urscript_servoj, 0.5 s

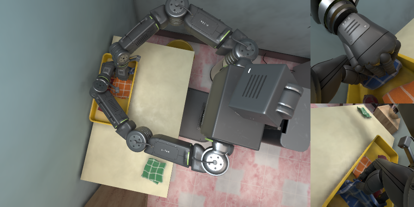R joints 89 27 -100 81 104 -65 -44, 537 -70 80, 2 -30 -95, -6 95 -30, 0, tips 11 27 104, 18 39 104, 3 39 105, -11 39 103, -23 40 92. L joints 72 7 -76 47 117 -55 -66, 612 -80 81, 2 -30 -95, -6 95 -30, 0, tips 14 -38 104, 17 -51 105, 5 -46 105, -10 -43 102, -23 -44 92. Torso joints 661. Base. Camera 330 114 995, 2 -7 -100, -96 -27 0
servoj([1.5564, 0.4678, -1.7465, 1.4116, 1.8205, -1.1324, -0.7675]) # right
rq_move(255) # right
set_thumb([0.011, 0.027, 0.104]) # right
set_index([0.018, 0.039, 0.104]) # right
set_middle([0.003, 0.039, 0.105]) # right
set_ring([-0.011, 0.039, 0.103]) # right
set_little([-0.023, 0.040, 0.092]) # right
servoj([1.2560, 0.1300, -1.3196, 0.8147, 2.0455, -0.9533, -1.1569]) # left
rq_move(255) # left
set_thumb([0.014, -0.038, 0.104]) # left
set_index([0.017, -0.051, 0.105]) # left
set_middle([0.005, -0.046, 0.105]) # left
set_ring([-0.010, -0.043, 0.102]) # left
set_little([-0.023, -0.044, 0.092]) # left
set_torso([0.661])
set_base([0.000, 0.000, 0.0000])

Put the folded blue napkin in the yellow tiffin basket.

servoj([1.5558, 0.3743, -1.7992, 1.3718, 1.7599, -1.1450, -0.6946]) # right
set_thumb([0.016, 0.055, 0.091]) # right
set_index([0.015, 0.023, 0.096]) # right
set_middle([0.004, 0.029, 0.100]) # right
set_ring([-0.011, 0.039, 0.102]) # right
set_little([-0.023, 0.041, 0.092]) # right
servoj([1.1733, 0.2025, -1.2599, 0.8524, 2.1219, -0.9408, -1.2867]) # left
set_thumb([0.016, -0.066, 0.089]) # left
set_index([0.017, -0.036, 0.099]) # left
set_middle([0.004, -0.037, 0.101]) # left
set_ring([-0.010, -0.042, 0.102]) # left
set_base([0.000, 0.000, -0.0004])
